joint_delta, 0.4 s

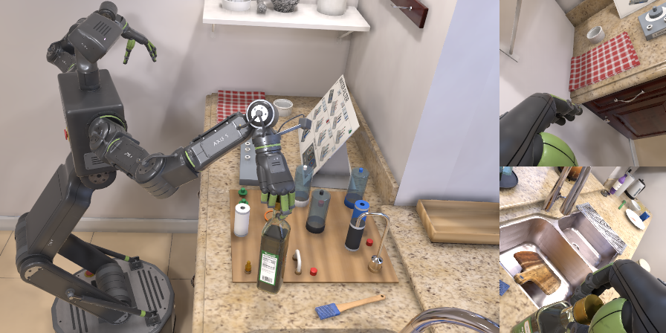R joints 140 75 -104 64 45 -112 59, 343 -706 321, 1 0 -100, -6 -100 0, 18, tips 16 29 124, 25 61 126, 8 63 125, -10 43 56, -22 42 51. L joints 113 107 -62 131 103 -98 26, 260 401 252, 0 -1 -100, -100 0 0, 96, tips 15 12 123, 21 -106 124, 4 -106 125, -13 -107 122, -28 -104 102. Torso joints 421. Base. Camera -95 -1439 1022, 36 74 -57, 92 -39 7

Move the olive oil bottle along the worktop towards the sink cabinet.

R483542479492466515561485t507537482i495480492m498483492r500500500l500500500 L500501500497500500497500 T499 B500500500
